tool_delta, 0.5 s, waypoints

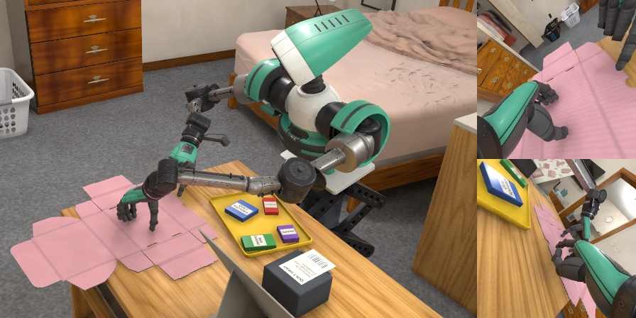R -122 886 1380, -29 91 -30, -5 -33 -94, 0, tips 33 78 95, 29 110 121, 5 40 64, -10 37 58, -22 37 54. L -202 880 1198, -1 100 0, 79 1 -61, 61, tips 13 -8 124, 20 -84 125, 4 -83 125, -12 -85 122, -28 -87 109. Base. Camera 1717, 3 49 87, 100 -7 0

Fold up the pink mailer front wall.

R434423493501501500500t500500501i500500500m500500500r500500500l500500500 L499502525500502500498t502497501i501499500m500500500r500500500 B500500500
